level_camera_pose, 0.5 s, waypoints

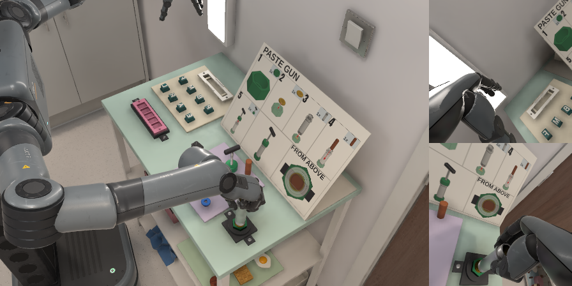R 66 925 590, 0 100 -1, 99 1 14, 18, tips 16 28 123, 25 63 125, 6 62 125, -14 43 56. L -105 770 1183, 0 100 0, -95 0 -32, 96, tips 17 13 122, 29 -106 123, 6 -107 125, -18 -107 121. Base. Camera 1038, 0 76 65, 100 0 0
R517731397500600499599501514018t500500500i500500500m500500500r500500500 L474693546500600500405500468096t500500500i500500500m500500500r500500500 B500500500

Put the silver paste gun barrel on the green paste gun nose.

R516733398502600502599497514004t502519494i499491497m500489495
